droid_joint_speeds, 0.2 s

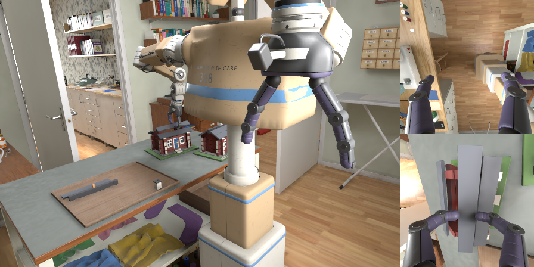R joints -39 86 -113 99 64 -29 -2, -204 -631 153, -6 -37 -93, 15 92 -37, 28, tips 0 -22 130, 0 22 131. L joints 127 -13 110 84 84 37 -67, 408 390 438, 0 0 -100, 0 -100 0, 126, tips 0 75 146, 0 -74 147. Torso joints 670. Base. Camera 751 562 575, -67 -68 -30, -70 71 -5

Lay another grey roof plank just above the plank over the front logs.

[0.09, 0.03, 0.09, -0.02, -0.20, 0.01, 0.06, 0.90, 0.000, 0.000, 0.000, 0.000, 0.000, 0.000, 0.00, 0.00, 0.00, 0.01, 0.00, 0.00, -0.01, 0.00, 0.000, 0.000, 0.000, 0.000, 0.000, 0.000, 0.000, 0.000, 0.000, 0.00]
